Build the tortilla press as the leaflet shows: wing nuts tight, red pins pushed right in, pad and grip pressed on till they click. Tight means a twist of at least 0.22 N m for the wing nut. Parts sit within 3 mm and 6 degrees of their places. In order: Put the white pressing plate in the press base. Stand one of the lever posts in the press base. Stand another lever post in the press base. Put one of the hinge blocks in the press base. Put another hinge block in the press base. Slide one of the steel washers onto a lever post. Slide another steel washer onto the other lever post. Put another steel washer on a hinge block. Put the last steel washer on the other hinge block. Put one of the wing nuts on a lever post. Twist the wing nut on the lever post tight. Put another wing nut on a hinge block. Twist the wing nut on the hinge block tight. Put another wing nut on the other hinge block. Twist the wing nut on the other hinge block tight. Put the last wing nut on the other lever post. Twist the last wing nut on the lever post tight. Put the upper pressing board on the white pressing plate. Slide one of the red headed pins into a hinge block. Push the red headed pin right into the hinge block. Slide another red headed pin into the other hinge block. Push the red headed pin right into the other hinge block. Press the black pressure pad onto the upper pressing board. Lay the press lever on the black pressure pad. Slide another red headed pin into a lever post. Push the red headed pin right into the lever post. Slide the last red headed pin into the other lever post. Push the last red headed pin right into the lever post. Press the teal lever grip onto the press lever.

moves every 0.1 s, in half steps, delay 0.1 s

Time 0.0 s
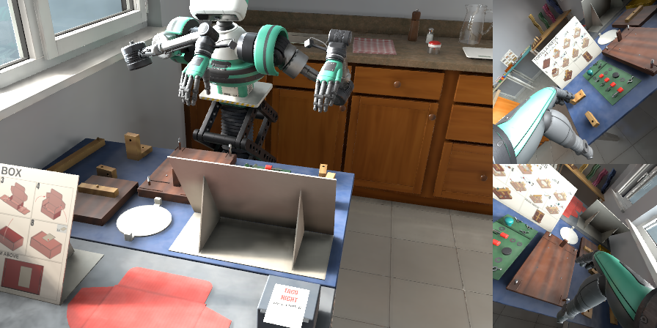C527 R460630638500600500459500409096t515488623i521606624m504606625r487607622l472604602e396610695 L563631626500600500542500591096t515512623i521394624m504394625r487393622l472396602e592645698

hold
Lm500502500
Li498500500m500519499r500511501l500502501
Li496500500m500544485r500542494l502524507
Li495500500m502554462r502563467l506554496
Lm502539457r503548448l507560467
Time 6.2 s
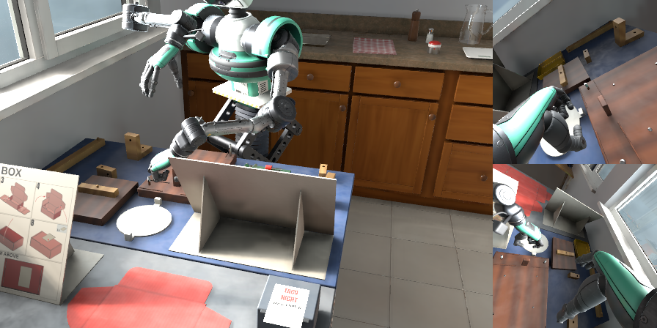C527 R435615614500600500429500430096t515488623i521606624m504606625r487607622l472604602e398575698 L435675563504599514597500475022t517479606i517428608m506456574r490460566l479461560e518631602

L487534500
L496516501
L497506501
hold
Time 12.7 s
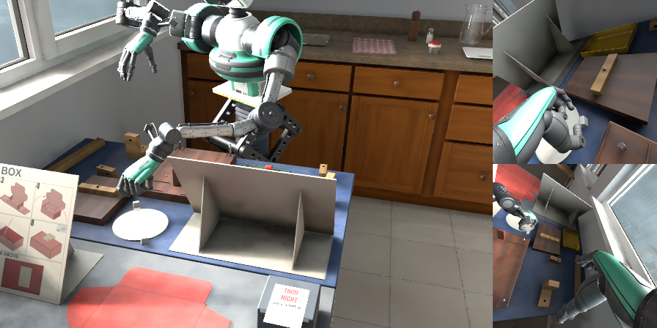C527 R406613655499600499436499423096t515488623i521606624m504606625r487607622l472604602e382583752 L414680560488599503571506570018t517476607i517430608m506456569r490460560l478459554e515641610

R431494595500494500500 L499488502485420499500i500501500m500500504r500500504
R431494595502494501500 L499488504486418497500m500500502r500500502l501501503
R433494595502494501500 L497490503487418495500r500500502l500500502e420484529
R433494595502494501500 L497500501487422494500e408468527
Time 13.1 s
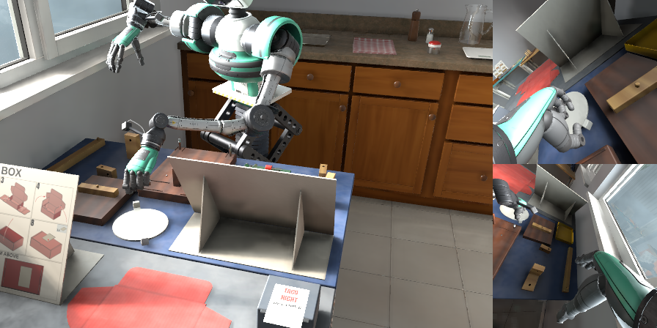C527 R391612675499600499440499420096t515488623i521606624m504606625r487607622l472604602e391588779 L414677560491599488519513597016t517474607i517431608m506456574r490460565l479461558e503642617

R434498593500494500500 L497512501490428492500l500500501
R437510590500494500500 L497530501493446491500
R442524582502494501500 L499540502496466492500
R459534556502496501500 L502534501
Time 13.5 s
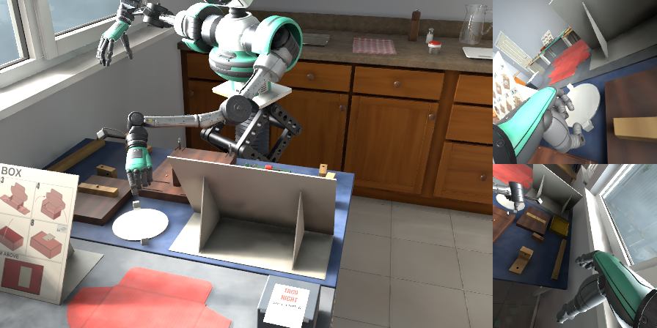C527 R377613695499600499443499418096t515488623i521606624m504606625r487607622l472604602e405591797 L414682559503598481475519595015t517474607i517431608m506456574r490460566l479461559e486634623

R479538531e529512527 L502520501498496499500
R492528512 L502508501500498500500
R499514504
R502506501
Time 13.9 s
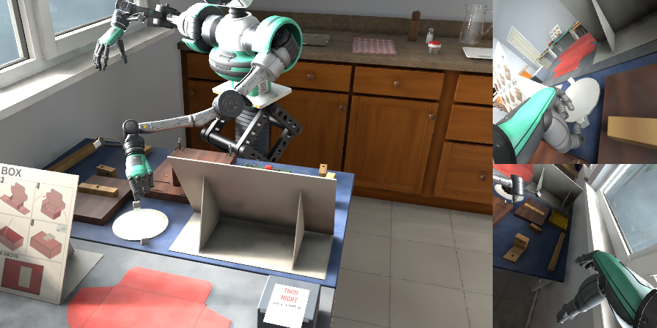C527 R372620701499600500445499417096t515488623i521606624m504606625r487607622l472604602e409593800 L414685559505598481471520594015t517474607i517431608m506456574r490460566l479461559e484633624

R500502500
L500500500
hold
hold
L499512502
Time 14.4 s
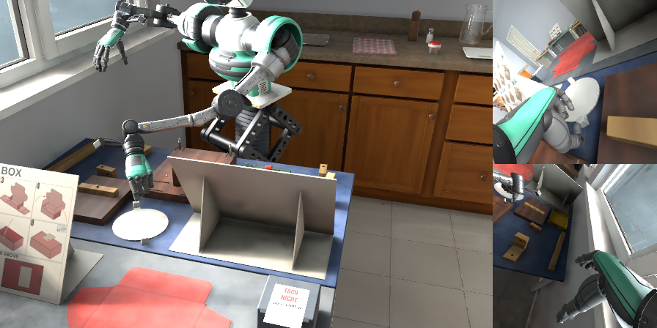C527 R372620701499600500444499417096t515488623i521606624m504606625r487607622l472604602e409592800 L414685559505598481471520594015t517474607i517431608m506456574r490460566l479461559e484633624

L499526502
L500528500500502500500
L500522500
L500516500500500500500
